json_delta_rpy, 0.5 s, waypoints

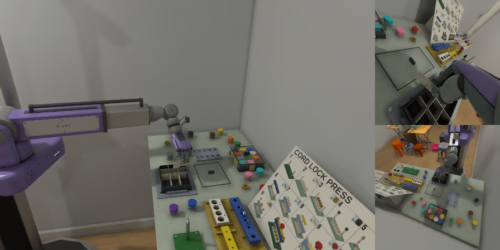R 693 234 898, 0 0 -100, 64 -77 0, 0, tips 15 40 121, 23 54 121, 5 51 123, -8 28 64, -16 31 56. Base. Camera 823 -731 1539, -11 90 -43, 99 13 1

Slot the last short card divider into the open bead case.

{"arm": {"position": {"x": -30.0, "y": -66.5, "z": -9.7}, "rotation": {"roll": -0.4, "pitch": 0.0, "yaw": -19.7}, "grip": 0.01, "thumb": {"thumb_x": 2.1, "thumb_y": 15.7, "thumb_z": -7.3}, "index": {"index_x": -1.5, "index_y": -7.0, "index_z": -2.6}, "middle": {"middle_x": -0.4, "middle_y": -9.4, "middle_z": -5.2}, "ring": {"ring_x": -0.2, "ring_y": 0.0, "ring_z": -1.1}, "little": {"little_x": 0.6, "little_y": 0.1, "little_z": 0.4}}}
